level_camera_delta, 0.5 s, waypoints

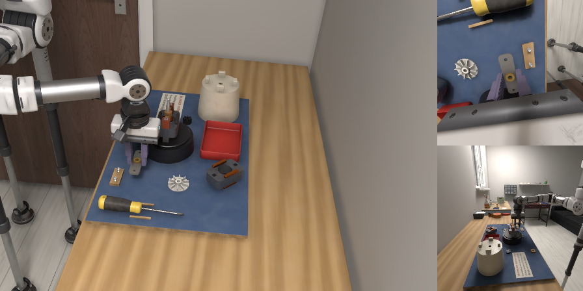R -149 763 901, -1 100 0, -100 -1 5, 25. Base. Camera 827, 5 61 79, 100 -8 0

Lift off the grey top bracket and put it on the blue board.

R498544498499501500513 B500500500
